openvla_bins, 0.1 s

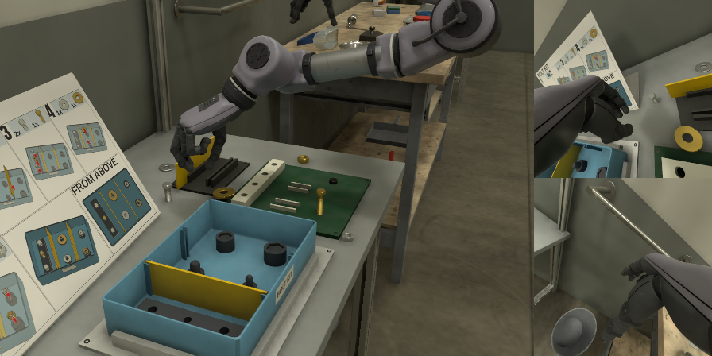R 130 -439 1527, 0 90 44, -92 -17 35, 96, tips 15 -12 123, 26 105 124, 5 106 125, -16 106 122, -40 102 103. L -123 -28 998, -9 90 42, 99 4 14, 20, tips 15 -30 124, 22 -64 125, 5 -64 125, -11 -40 66, -27 -38 59. Base. Camera 513, 0 -90 -44

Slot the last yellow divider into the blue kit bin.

128 128 128 128 128 128 255 128 128 128 128 128 128 128 128 128 128 128 128 128 128 128 125 118 148 129 144 136 52 128 128 128 128 128 128 128 128 128 128 128 128 128 128 128 128 128 128
